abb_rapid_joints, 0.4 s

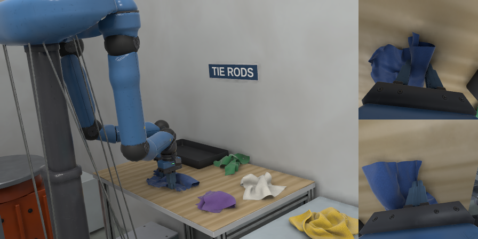R joints -34 -5 93 0 -88 -55, 344 -37 873, 0 0 -100, -100 1 0, 2. L joints -18 0 88 0 -88 -72, 415 103 876, 0 0 -100, 100 -1 0, 38. Torso joints 845. Base. Camera -632 -1452 1544, 58 78 -22, 79 -61 -9
T_ROB_R: MoveAbsJ [-34.0,-5.5,93.4,0.1,-87.7,-55.5], vmax, fine, tool0;
T_ROB_R: g_MoveTo 2.1;
T_ROB_L: MoveAbsJ [-18.5,0.0,88.1,0.2,-87.9,-71.9], vmax, fine, tool0;
T_ROB_L: g_MoveTo 38.1;
Set_torso [845.1];
Set_base [0.0,0.0,0.0];

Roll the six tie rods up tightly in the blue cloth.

T_ROB_R: MoveAbsJ [-33.8,-5.4,95.0,0.1,-89.5,-55.8], vmax, fine, tool0;
T_ROB_R: g_MoveTo 3.5;
T_ROB_L: MoveAbsJ [-18.4,0.0,88.1,0.3,-88.0,-72.0], vmax, fine, tool0;
T_ROB_L: g_MoveTo 33.3;
